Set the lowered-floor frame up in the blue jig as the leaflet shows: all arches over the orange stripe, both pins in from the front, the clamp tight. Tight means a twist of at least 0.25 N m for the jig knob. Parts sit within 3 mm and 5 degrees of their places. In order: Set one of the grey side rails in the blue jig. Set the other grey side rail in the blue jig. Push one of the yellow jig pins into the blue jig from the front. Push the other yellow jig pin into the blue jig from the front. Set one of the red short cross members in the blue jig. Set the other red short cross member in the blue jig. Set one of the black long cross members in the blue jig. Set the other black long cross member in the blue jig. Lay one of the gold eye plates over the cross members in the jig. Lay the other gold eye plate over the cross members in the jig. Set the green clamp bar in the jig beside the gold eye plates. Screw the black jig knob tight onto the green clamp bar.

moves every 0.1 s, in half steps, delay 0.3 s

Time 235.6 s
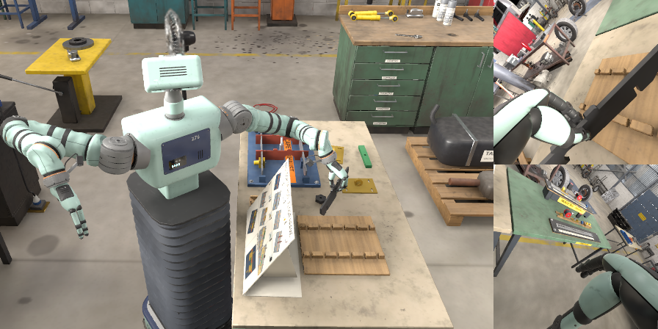C535 R389701468500600500558500419081t513490603i518589604m503590605e326671539 L586752573497600501414497551000t513469605i518457604m506457603e549730650

L467496586505536504500
L458496584506536502500
L451494583504536501500
L443494583505534504500e425502539
L437496581505534504500e424500534
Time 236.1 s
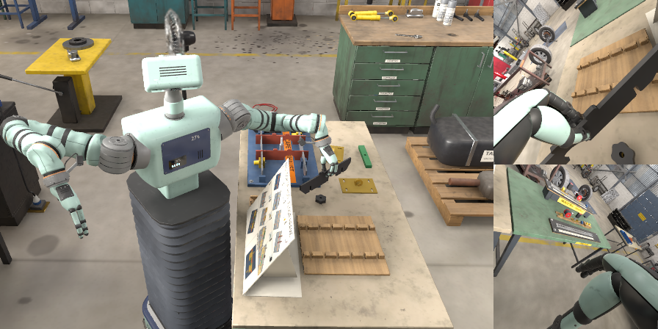C535 R389701468500600500558500419081t513490603i518589604m503590605e326671539 L580752598496600505437494577000t513470605i518457604m506457603e530733667

L434498578505534504500
L434498575505534504500
L437498572505532504500
L438500568505530504500e431488516
L443504562503528503500e430494510
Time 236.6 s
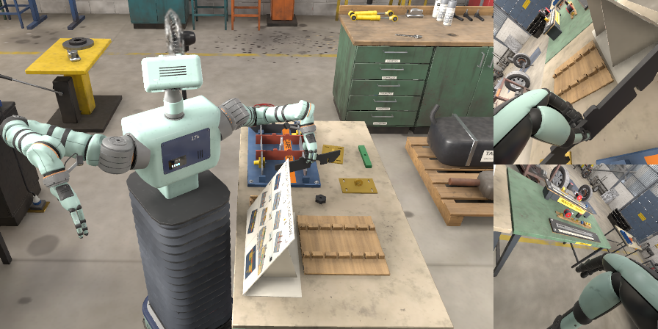C535 R389701468500600500558500419081t513490603i518589604m503590605e326671539 L566751619498600508462491592000t513470605i518457604m506457603e508733678

L448508555503524503500e438490507
L458512546505520504500e453492504
L468518533502516504500e462498500
L476520524502512504500
L481518518503510503500
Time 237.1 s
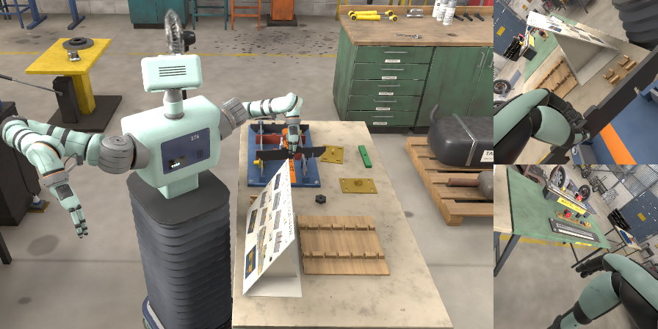C535 R389701468500600500558500419081t513490603i518589604m503590605e326671539 L549753639501599512490488599000t513470605i518457604m506457603e487731682

L488516511502506501500
L495514503
L498512499502502501500
L500506497
L501500496500500500500
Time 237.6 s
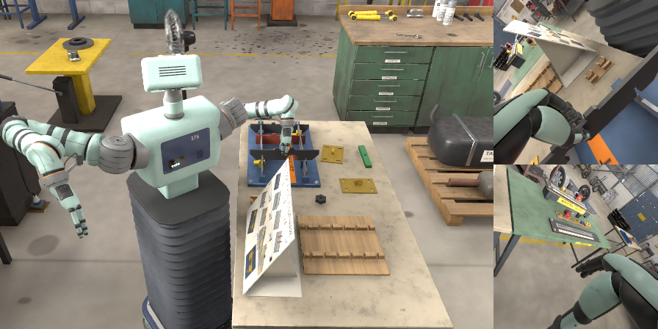C535 R389701468500600500558500419081t513490603i518589604m503590605e326671539 L543759645501599513499487599000t513470605i518457604m506457603e479732681

hold
hold
hold
hold
hold
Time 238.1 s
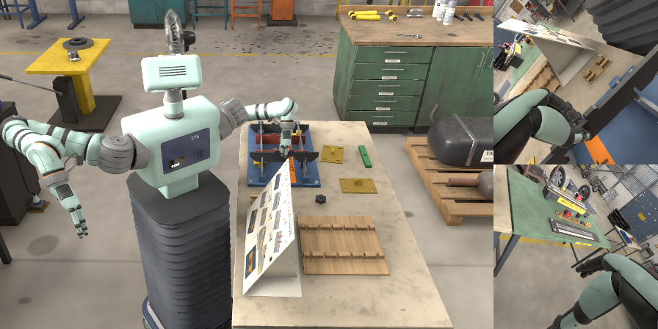C535 R389701468500600500558500419081t513490603i518589604m503590605e326671539 L543762645501599513500487599000t513470605i518457604m506457603e479734680

L501494496
hold
L501494496
hold
hold
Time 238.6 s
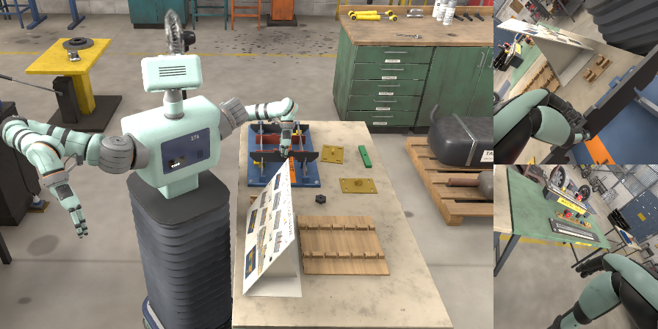C535 R389701468500600500558500419081t513490603i518589604m503590605e326671539 L543762645501599513500487599000t513470605i518457604m506457603e479734680

hold
hold
hold
L500502497503500500500
L500512497
L501514496
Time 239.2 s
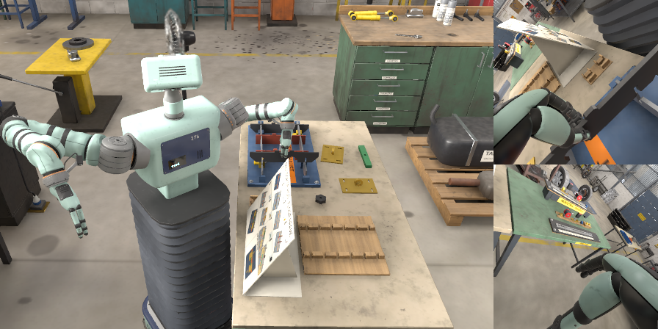C535 R389701468500600500558500419081t513490603i518589604m503590605e326671539 L543762645501599513500487599000t513470605i518457604m506457603e479734679

L501514498
L501522498e495526483
L500530497
L500532497
L500530497
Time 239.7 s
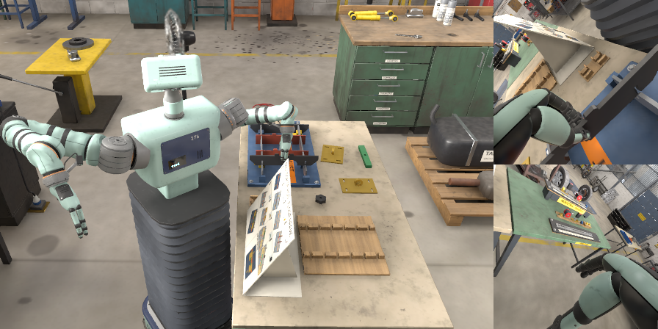C535 R389701468500600500558500419081t513490603i518589604m503590605e326671539 L543766645501599514500486599000t513470605i518457604m506457603e478737678

L500526497
L500518497
L500508497
hold
hold
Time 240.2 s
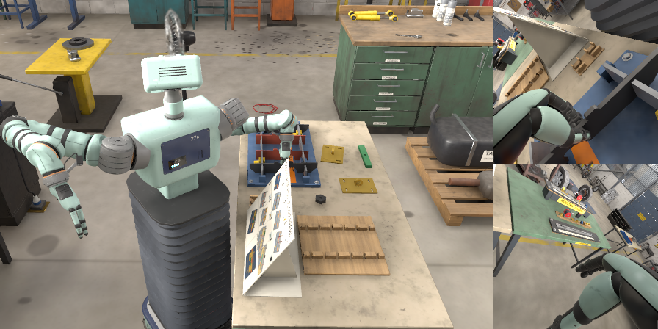C535 R389701468500600500558500419081t513490603i518589604m503590605e326671539 L543776645501599514500486599000t513470605i518457604m506457603e477744672

L501500498t500497499i500501500m499500501
Lt501500500i500500501m500501500
Lt500501500i500499500m500499500
Li500499499m501498499
Lt500501499i500498499
Lt500502500i500497500m501497500
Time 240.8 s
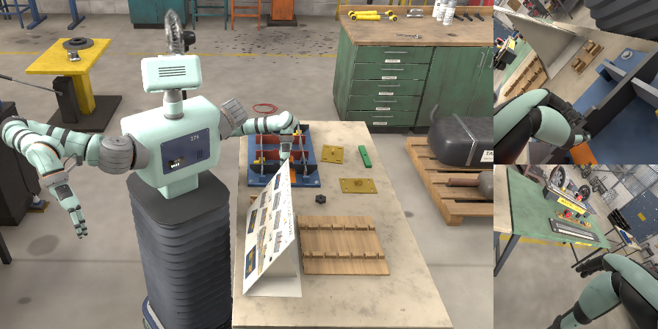C535 R389701468500600500558500419081t513490603i518589604m503590605e326671539 L543778644501599514500486599003t513472606i518456605m505456604e476745671

Lt500508499i500490501m500490502
Lt500512499i500485501m499484502
Lt500510499i500486501
Lt500505500m498492501
hold
